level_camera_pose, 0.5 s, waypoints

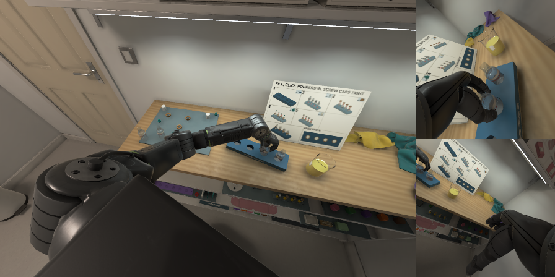R 539 300 -113, 0 100 0, 53 0 85, 81, tips 13 -10 103, 18 89 104, 3 90 105, -11 90 102, -24 88 86. L 282 560 373, 0 100 3, -99 1 -17, 32, tips 11 -14 105, 20 -58 105, 6 -60 106, -8 -36 47, -18 -35 43. Base. Head 32 52. Camera 1473, 0 78 62, 100 0 0
R635575222500600500553500585081t500500500i500500500m500500500r500500500l500500500 L570640343500600503401501483032t500500500i500500500m500500500r500500500l500500500 B500500500 E500500

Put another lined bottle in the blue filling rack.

L570622343500600503402501483051t501507500i500487500m499489500r500502505l500502505
